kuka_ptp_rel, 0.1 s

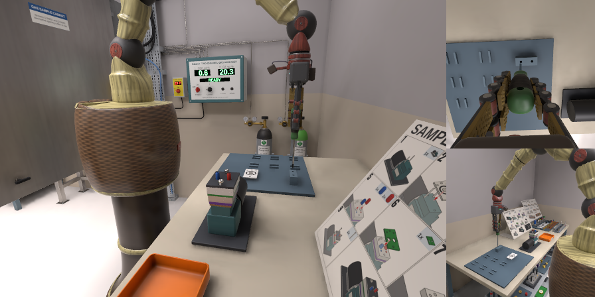R joints 18 24 33 77 0 46 -6, 634 -190 212, 0 0 -100, -21 -98 0, 30. Torso joints 412. Camera 426 -908 336, -4 96 -28, 100 3 -3

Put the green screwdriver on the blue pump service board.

GRIP(0.1)
